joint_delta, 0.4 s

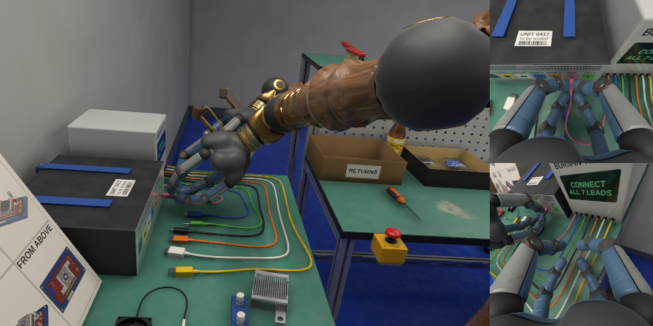R joints 98 43 -90 101 85 -57 109, 672 -433 59, 63 54 -56, -18 -59 -78, 36, tips 0 -28 179, 28 0 179, 0 27 179, -27 0 179. L joints -7 76 -108 78 -152 72 57, 760 -260 60, 74 -7 -67, 41 -75 53, 15, tips 0 17 179, 18 0 179, 0 -18 179, -18 0 179. Torso joints 343. Camera 745 492 454, -15 -91 -39, -99 13 8

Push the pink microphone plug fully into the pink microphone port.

Rt500500500i500500500m500500500r500500500 L500498499498497497501486t500493499i492500498m499509497r508500498
